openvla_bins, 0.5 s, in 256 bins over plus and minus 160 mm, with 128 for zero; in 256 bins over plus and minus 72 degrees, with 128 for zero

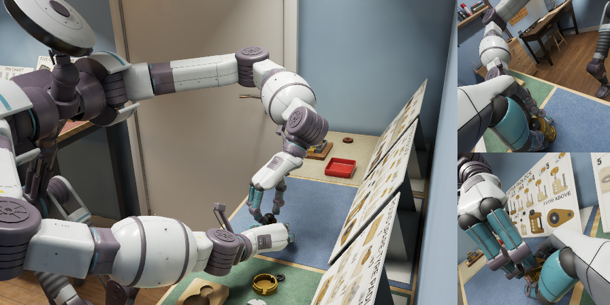R 110 213 1227, 8 7 99, 100 -4 -8, 28, tips 22 33 153, 30 81 154, 5 81 154. L 105 159 1206, 3 92 40, 79 -27 55, 33, tips 21 -31 153, 33 -84 154, 9 -83 154. Camera 726, -5 -91 -40

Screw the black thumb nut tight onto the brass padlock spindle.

128 128 128 128 128 128 29 128 126 129 128 129 128 128 128 127 129 128 128 124 63 99 72 128 127 128 128 128 128 129 127 128
